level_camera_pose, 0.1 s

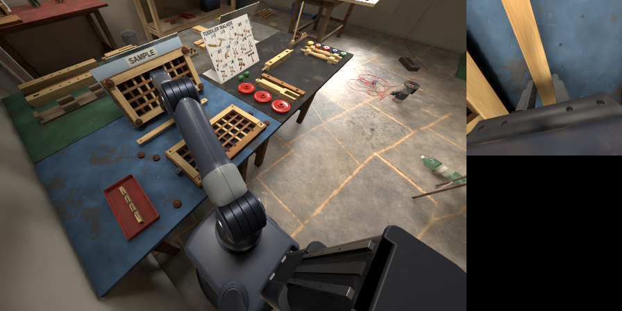R -312 635 678, 0 100 0, 74 0 -67, 32. Base. Head -46 56. Camera 664, 0 83 56, 100 0 0
R422659420500600500574500433032 B500500500 E500500

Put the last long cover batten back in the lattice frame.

R425649417500600500574500433018
